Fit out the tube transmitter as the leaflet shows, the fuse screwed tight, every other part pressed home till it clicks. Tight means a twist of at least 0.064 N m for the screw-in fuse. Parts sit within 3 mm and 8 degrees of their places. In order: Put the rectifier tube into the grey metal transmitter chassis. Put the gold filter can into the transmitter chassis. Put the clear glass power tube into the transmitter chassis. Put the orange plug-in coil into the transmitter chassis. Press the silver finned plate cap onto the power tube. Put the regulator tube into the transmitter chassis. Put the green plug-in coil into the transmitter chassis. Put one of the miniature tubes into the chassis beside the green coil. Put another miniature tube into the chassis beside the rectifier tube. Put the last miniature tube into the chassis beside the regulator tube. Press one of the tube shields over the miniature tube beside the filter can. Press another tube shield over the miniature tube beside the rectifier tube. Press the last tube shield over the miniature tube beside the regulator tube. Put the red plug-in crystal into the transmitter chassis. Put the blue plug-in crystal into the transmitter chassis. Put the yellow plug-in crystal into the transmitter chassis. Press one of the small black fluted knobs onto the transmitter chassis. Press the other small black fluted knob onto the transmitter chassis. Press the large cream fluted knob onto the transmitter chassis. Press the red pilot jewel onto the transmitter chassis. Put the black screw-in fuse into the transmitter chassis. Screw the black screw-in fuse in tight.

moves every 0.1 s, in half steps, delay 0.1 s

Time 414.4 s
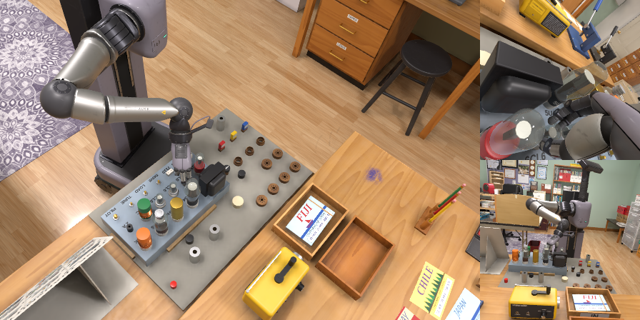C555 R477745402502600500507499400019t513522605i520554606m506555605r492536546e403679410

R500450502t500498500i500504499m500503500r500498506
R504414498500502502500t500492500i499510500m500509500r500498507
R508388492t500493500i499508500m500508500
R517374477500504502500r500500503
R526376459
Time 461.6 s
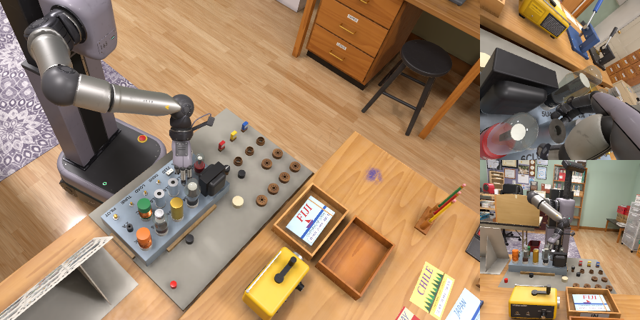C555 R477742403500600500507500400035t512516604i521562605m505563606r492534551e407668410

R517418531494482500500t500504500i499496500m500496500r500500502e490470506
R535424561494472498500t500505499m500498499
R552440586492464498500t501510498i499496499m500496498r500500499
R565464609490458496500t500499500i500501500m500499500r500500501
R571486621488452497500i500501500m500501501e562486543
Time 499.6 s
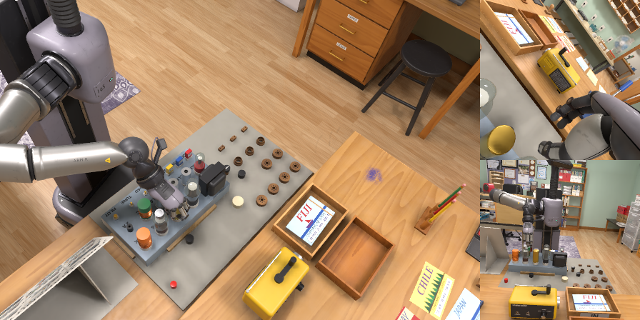C555 R474723362503600501583498444032t512517605i520562606m505562605r492534555e380669357

R534560490516418495500
R528562491516416495500
R522562491516416495500
R518562493516416497500
R516564495516414499500
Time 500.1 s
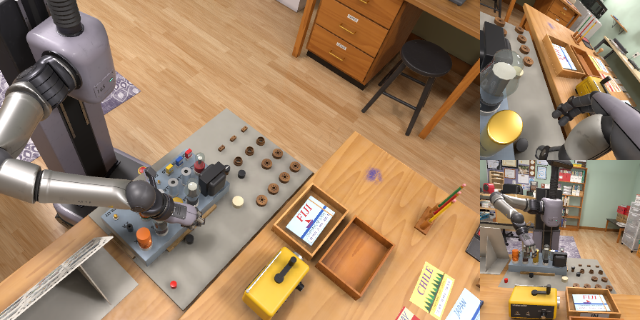C555 R481737361498599515600501505039t512514604i520565606m505565605r492534555e387675356

R512566497518412501500
R512570501518410503500
R510572504518412505500
R508570506514422505500
R506560504510438506500
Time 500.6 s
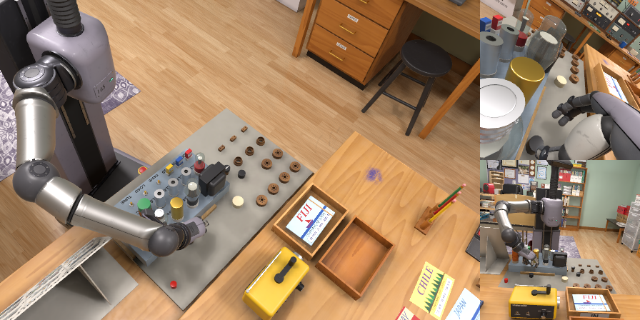C555 R483750360484596521581500559039t512514604i520565606m505565605r492534555e403685357

R502546500506462504500
R500522500502480502500
hold
R498498504
hold
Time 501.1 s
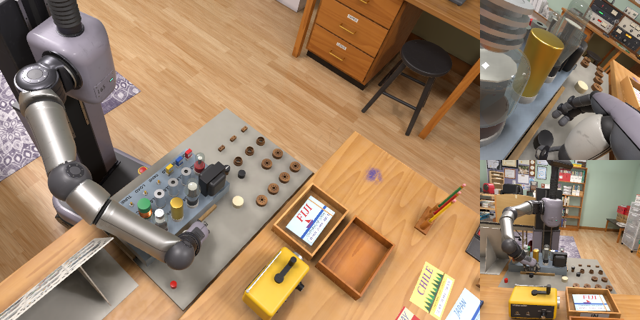C555 R483757361477595520565500576039t512514604i520565606m505565605r492534555e417692362

hold
R502514500t500502500i499498500
R502530500t500507499i499496499m500498499r500500499
R502536500t500501500i500499500m501500500r500499500
R502532500t500505500i500498500m500498500r500500499
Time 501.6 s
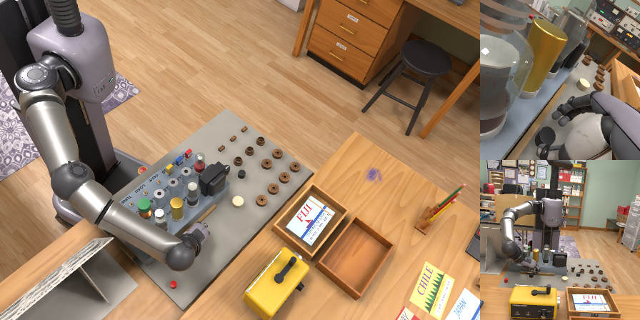C555 R483761360477595520565500576034t513517604i520563605m505564604r492534555e418694363

R500522500t500502500i500497500m500498501r500500501
R500516502t500504500i500495500m500496500
Rt500504500i500495500m500496500
Ri500495500m500495500
Rt500503500i500495500m500496500
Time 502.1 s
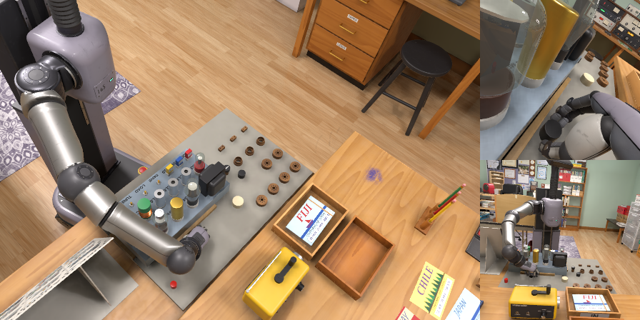C555 R483765360477595520565500576025t513521604i520558605m505560605r492534556e420697364

R498500502t500503500i500495500m500496500
Rt500499500i500500499m500495500
R498498502i500501500
R500492502m500495500
R500484502m500495500
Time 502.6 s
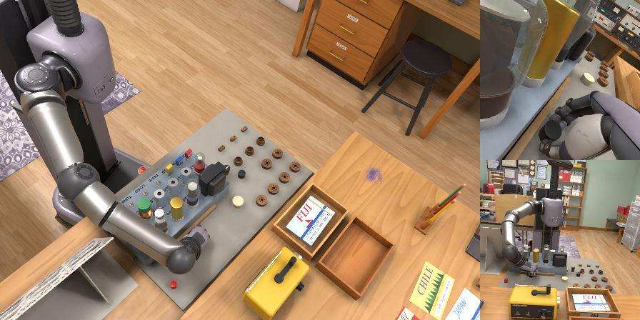C555 R483765360477595520565500576021t512521604i520557606m505553605r492534556e420697364

R500468502m500495500e488488493
R498458502m500495500
R498454502m500495500
R500460502m500495500
R500472502m500495500
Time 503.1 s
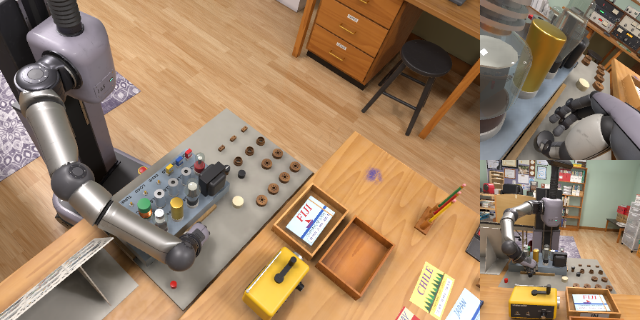C555 R483758360477595520566500576017t512521604i520557606m505545605r492534556e417693362

Rt500505499i500496499m500499499r500500499
Rt500504500i500495500m500498500
Rt500505500i500494500
Rt500504500i500495500
Rt500504500i500494500m500499500
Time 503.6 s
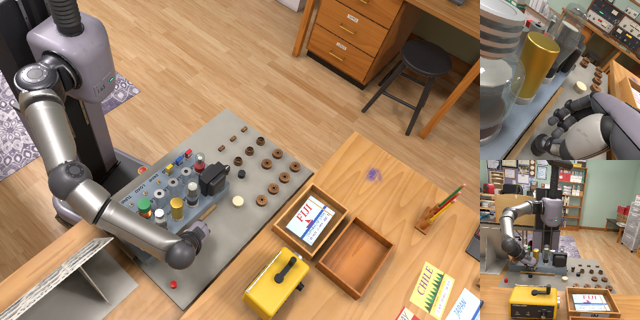C555 R483756360477595520565500576008t513526604i520551606m505542606r492534555e417692362

Rt500504500i500494500
Rt500504501i500494500
R500500500496492496500t500493501i500510500m500515500
R498504498489478486500t500484500i501520500m500523500r500500501
R496506496487472483500i500519500
